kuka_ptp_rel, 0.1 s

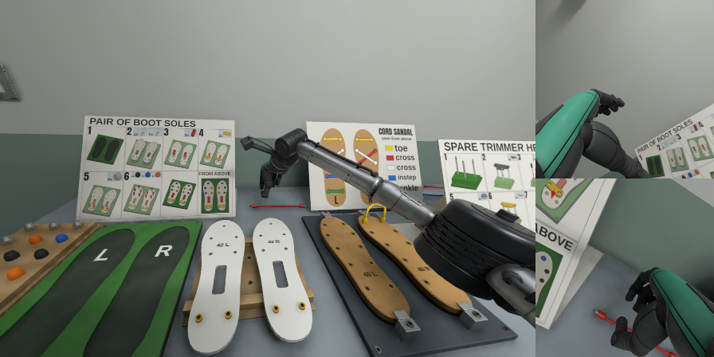R joints 107 23 -74 64 66 -69 45, 745 -75 50, 0 20 -98, 100 0 0, 14, tips 17 26 107, 17 68 108, 7 43 74, -10 40 66, -21 39 59. L joints 149 65 -64 117 67 -85 48, 474 236 453, 76 1 -66, -66 0 -76, 96, tips 15 12 123, 21 -106 124, 4 -106 125, -13 -107 122, -28 -104 102. Torso joints 114. Base. Head -8 6. Camera 236 -12 326, 91 -14 -40, -13 -99 4

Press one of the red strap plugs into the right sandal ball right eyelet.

R: PTP_REL {A1 -0.81, A2 0.30, A3 0.17, A4 0.09, A5 0.12, A6 0.52, A7 -0.11}
R: GRIP(14.6)
L: PTP_REL {A1 0.00, A2 0.10, A3 0.03, A4 0.05, A5 0.05, A6 0.02, A7 -0.02}
